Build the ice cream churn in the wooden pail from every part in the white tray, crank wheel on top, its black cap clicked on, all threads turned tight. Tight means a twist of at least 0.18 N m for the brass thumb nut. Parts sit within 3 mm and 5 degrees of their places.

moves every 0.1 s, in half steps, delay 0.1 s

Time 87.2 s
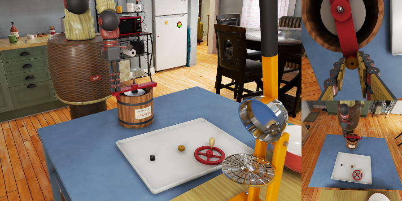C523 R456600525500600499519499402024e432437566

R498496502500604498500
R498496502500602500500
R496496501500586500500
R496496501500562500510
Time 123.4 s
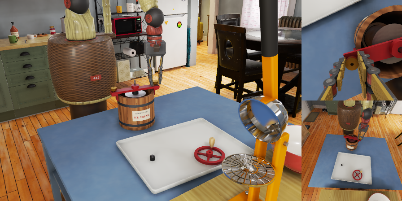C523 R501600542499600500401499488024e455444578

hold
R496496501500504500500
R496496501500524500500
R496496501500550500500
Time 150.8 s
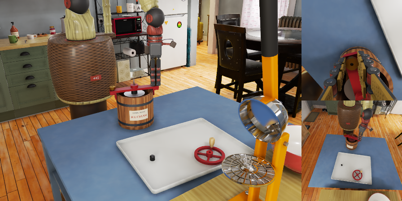C523 R501600541499600500505500400024e455445579

R498496502500514500500
R498496502500524500500
R498496502500520498500
hold
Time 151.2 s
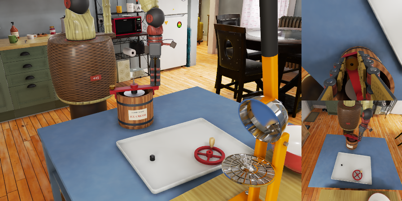C523 R502600541499600500493500400024e455445579

hold
R498496502500500500510
hold
hold
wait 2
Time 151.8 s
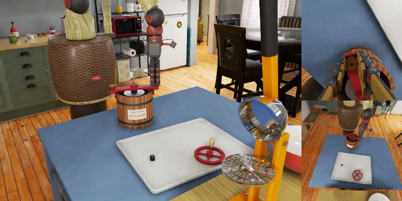C523 R502600541499600500493500400025e455445579

hold
hold
hold
R496478499500500500503
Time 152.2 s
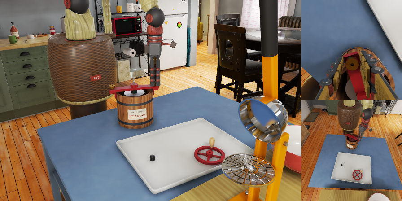C523 R502600541499600500493500400035e455445579

R498458498
R508450483498502498500
R515456466
R531468437497504493500
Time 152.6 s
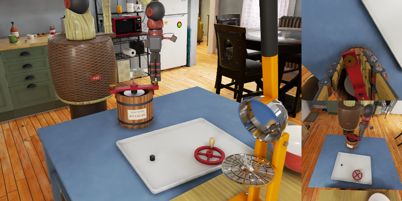C523 R504591537500600499492499400037e452441580

R542480415496506489500
R546492405497508485500
R548496406495508483500
R545504409495508483500
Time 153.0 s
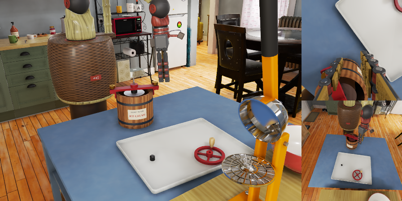C523 R514589518509600497487498401037e453446571

R545506409493508482500
R545514409493508482500
R545520409493508482500
R545528409495510483500
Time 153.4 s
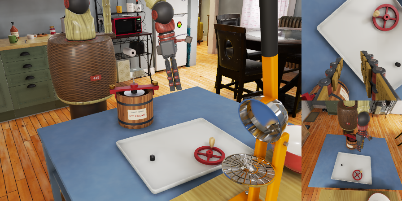C523 R524593497521598493481497402037e456456561

R545532413495510483500
R542538415495508483500
R541544419494508480500
R539554422494508480500
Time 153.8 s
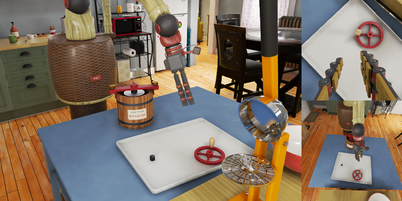C523 R535602478531594489474498403037e459471550

R535560428496508481500
R532570435496508481500
R526580446495508483500
R518584461497506485500
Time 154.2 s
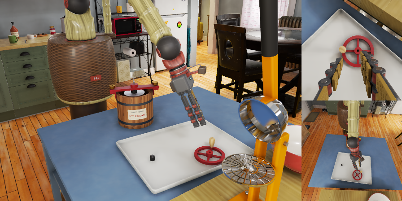C523 R542617464542590486469499405037e461492541

R511582476497506487500
R502566488498504491500
R498544498
R498518502
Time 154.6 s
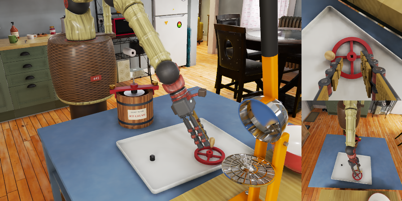C523 R544632459547587484467501406037e461507538

hold
hold
hold
R509502498
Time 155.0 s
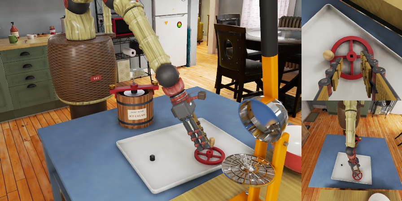C523 R544633460547587484466500406037e461508538

R522508494
R522516494498500498500
R513520497
R504520501
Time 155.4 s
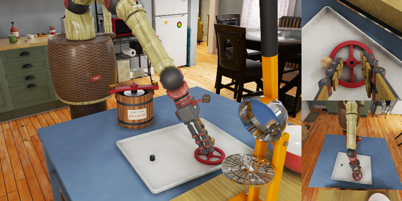C523 R549637458547587483466500406037e463515538

R500514502
hold
R495498503
hold
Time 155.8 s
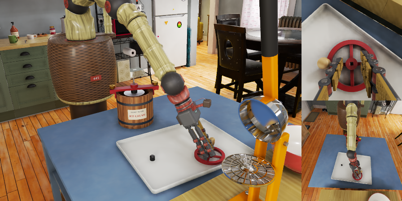C523 R549639458547586483466500406037e464517538

R495496503500500500476
hold
hold
hold
hold
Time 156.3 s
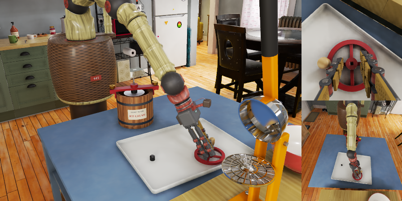C523 R549640458547586483466500406028e464517538

hold
hold
hold
hold
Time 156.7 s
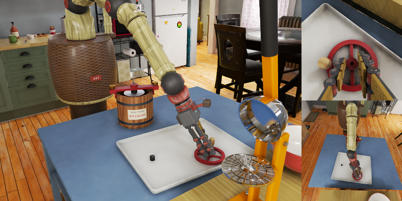C523 R549640458547586483466500406024e464517538

hold
hold
hold
R495474505
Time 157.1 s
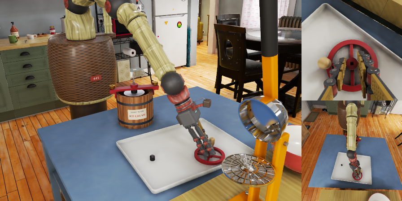C523 R549640458547586483466500406024e464517538

R490452508
R477426522500496500500
R458416542502492500500
R446414554502488500500
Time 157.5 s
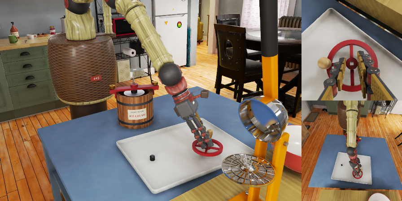C523 R545627463548586484468500405024e461501540

R438420561502486500500
R436430562502484500500
R436434564502484500500
R435436566502482500500
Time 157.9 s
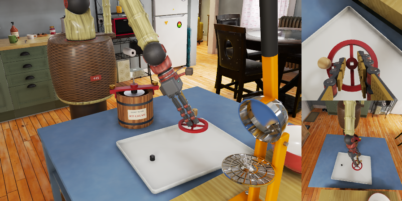C523 R532612476549586489479499402024e453480547

R433438568502482500500
R430440569502484500500
R430442571502484500500
R430446573502484500500
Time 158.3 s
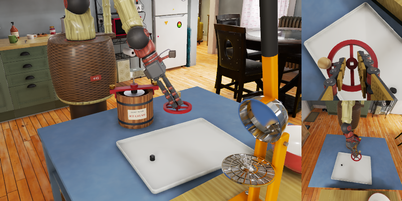C523 R518600491550586494490499400024e442464556

R430450573502484500500
R427454575502482500500
R425456574502482500500
R425460574502484500500
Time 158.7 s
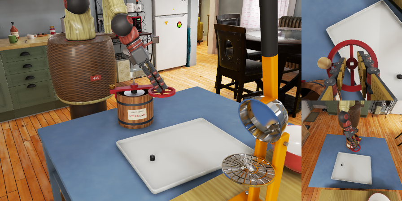C523 R503590507551586500502499400024e432451566

R425464576502484502500
R423470578504484503500
R423478578504484501500
R425490576502486500500
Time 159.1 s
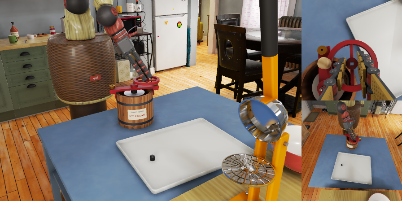C523 R487584523550586506513499401024e422442577

R430500571502488500500
R448506555502492500500
R464510533
R482506517
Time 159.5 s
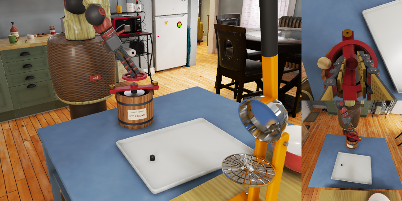C523 R475586535550586509518500402024e417440583

hold
hold
R496496501
hold
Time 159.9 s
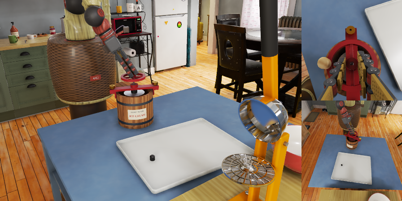C523 R475587536549587510519500402024e417440583

hold
R498504502
R500512502
R500516502
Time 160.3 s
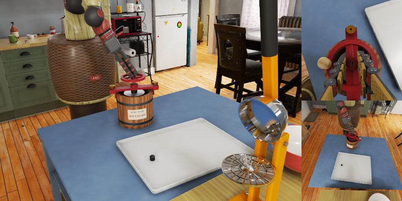C523 R475588536549587510519500402024e417441582

R498514502
R498514502
R496514501498500500500
R495514503
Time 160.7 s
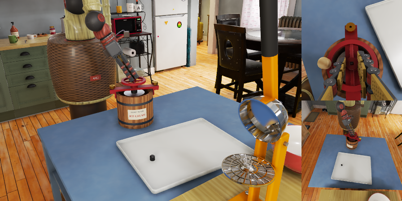C523 R475593536549587509519500402024e418444580

R495512503
R496506501
hold
hold
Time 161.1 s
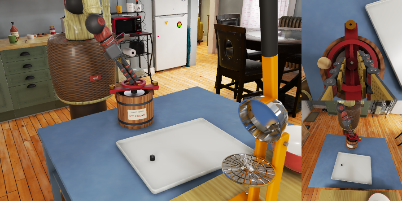C523 R475594536549586509519499402024e418445579

R498500502500500500511
hold
hold
hold
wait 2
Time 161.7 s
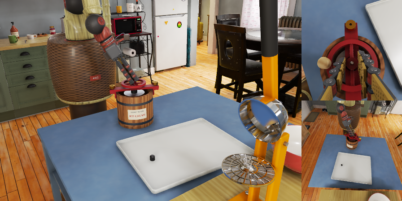C523 R475594536549586509519500402030e418445579

hold
hold
Re498510500
hold
